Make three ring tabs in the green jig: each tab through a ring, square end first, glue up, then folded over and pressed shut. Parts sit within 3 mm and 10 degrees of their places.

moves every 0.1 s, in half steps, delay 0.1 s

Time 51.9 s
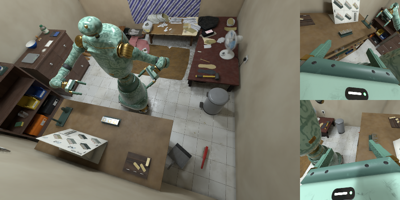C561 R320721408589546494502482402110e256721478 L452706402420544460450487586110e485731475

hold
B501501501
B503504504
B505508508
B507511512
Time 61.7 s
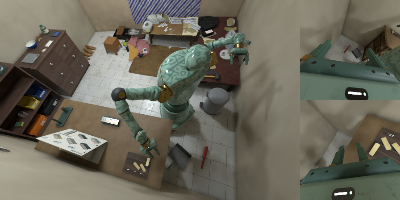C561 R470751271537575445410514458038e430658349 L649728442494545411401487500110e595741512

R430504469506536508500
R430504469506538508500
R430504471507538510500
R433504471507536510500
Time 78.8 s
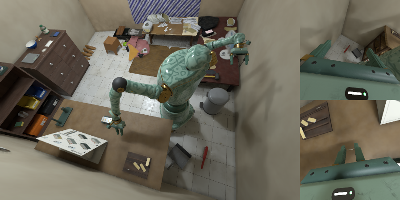C561 R396762319495584445404511525027e431652360 L649728442494545411401487500110e595741512

R453498577500500497500e488516486
R446496584500500497500e480522509
R448498586499500496500e474526527
R453502580
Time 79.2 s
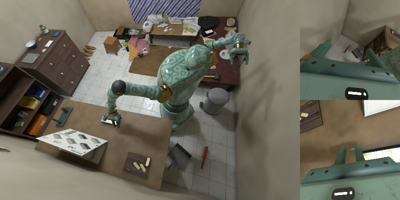C561 R386761336497583445404513525027e427657362 L649728442494545411401487500110e595741512

R463512561501500499500
R475522540e479526536
R488528519e485522536
R496526507e488516527
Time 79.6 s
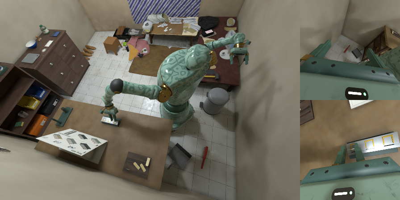C561 R379764348499583445404515524027e423662370 L649728442494545411401487500110e595741512

R499514501
R500504500
hold
hold
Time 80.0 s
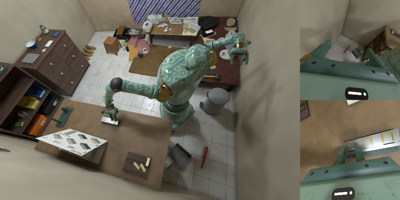C561 R379767348498584445404514525027e422663371 L649728442494545411401487500110e595741512

R501504504499500499500e499504516
R502508507e498506525
R500508506e498506523
R501506501
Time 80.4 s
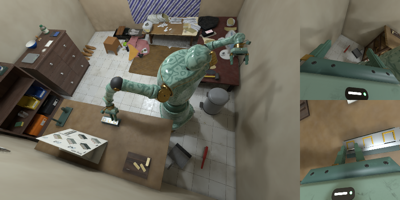C561 R379768349499583444404515525027e422664375 L649728442494545411401487500110e595741512

R500506500
R500506500
R500504500
hold
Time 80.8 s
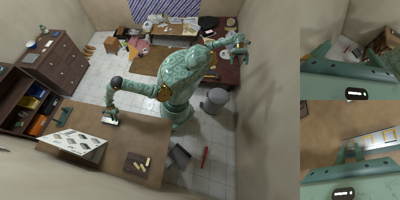C561 R379769349499583444404515525027e421665375 L649728442494545411401487500110e595741512

hold
R499502501499500501500
R496502501500500503500
R497504500502500510500
